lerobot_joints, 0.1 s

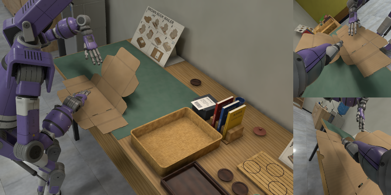R joints 9 32 -29 139 39 -54 -25, 272 -3 814, 13 28 -95, 40 86 31, 29, tips 55 104 75, 27 141 100, 4 153 102, -17 145 97. L joints 39 57 4 114 92 -97 -49, 392 301 943, -2 7 -100, -22 97 8, 28, tips 55 -104 74, 26 -141 100, 4 -153 101, -17 -145 98. Torso joints 421. Base. Camera 144 -1343 1894, 28 74 -60, 94 -33 4
{"right_j1.pos": 8.8, "right_j2.pos": 31.7, "right_j3.pos": -28.9, "right_j4.pos": 138.7, "right_j5.pos": 38.8, "right_j6.pos": -54.4, "right_j7.pos": -25.2, "right_grip.pos": 30, "right_thumb_x.pos": 55.2, "right_thumb_y.pos": 103.6, "right_thumb_z.pos": 74.7, "right_index_x.pos": 26.8, "right_index_y.pos": 141.0, "right_index_z.pos": 100.2, "right_middle_x.pos": 4.0, "right_middle_y.pos": 153.3, "right_middle_z.pos": 102.3, "right_ring_x.pos": -17.5, "right_ring_y.pos": 144.8, "right_ring_z.pos": 97.2, "left_j1.pos": 38.9, "left_j2.pos": 56.7, "left_j3.pos": 4.1, "left_j4.pos": 113.5, "left_j5.pos": 91.6, "left_j6.pos": -97.5, "left_j7.pos": -49.1, "left_grip.pos": 29, "left_thumb_x.pos": 55.5, "left_thumb_y.pos": -103.6, "left_thumb_z.pos": 74.5, "left_index_x.pos": 26.2, "left_index_y.pos": -140.7, "left_index_z.pos": 100.5, "left_middle_x.pos": 4.3, "left_middle_y.pos": -153.1, "left_middle_z.pos": 101.5, "left_ring_x.pos": -17.1, "left_ring_y.pos": -145.0, "left_ring_z.pos": 97.7, "t1.pos": 421.2, "forward.pos": 0.0, "left.pos": 0.0, "turn_left.pos": 0.0}

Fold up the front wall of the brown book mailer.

{"right_j1.pos": 8.5, "right_j2.pos": 31.9, "right_j3.pos": -28.8, "right_j4.pos": 139.0, "right_j5.pos": 38.8, "right_j6.pos": -54.2, "right_j7.pos": -25.3, "right_grip.pos": 30, "right_thumb_x.pos": 55.2, "right_thumb_y.pos": 103.6, "right_thumb_z.pos": 74.7, "right_index_x.pos": 27.3, "right_index_y.pos": 144.2, "right_index_z.pos": 95.7, "right_middle_x.pos": 4.1, "right_middle_y.pos": 153.3, "right_middle_z.pos": 102.2, "right_ring_x.pos": -17.6, "right_ring_y.pos": 144.6, "right_ring_z.pos": 97.7, "left_j1.pos": 38.5, "left_j2.pos": 56.8, "left_j3.pos": 4.5, "left_j4.pos": 114.0, "left_j5.pos": 91.7, "left_j6.pos": -97.4, "left_j7.pos": -49.0, "left_grip.pos": 29, "left_thumb_x.pos": 55.5, "left_thumb_y.pos": -103.6, "left_thumb_z.pos": 74.5, "left_index_x.pos": 27.1, "left_index_y.pos": -144.0, "left_index_z.pos": 96.2, "left_middle_x.pos": 4.3, "left_middle_y.pos": -152.8, "left_middle_z.pos": 101.9, "left_ring_x.pos": -17.1, "left_ring_y.pos": -144.9, "left_ring_z.pos": 97.7, "t1.pos": 421.2, "forward.pos": -2.0, "left.pos": -1.2, "turn_left.pos": 0.3}
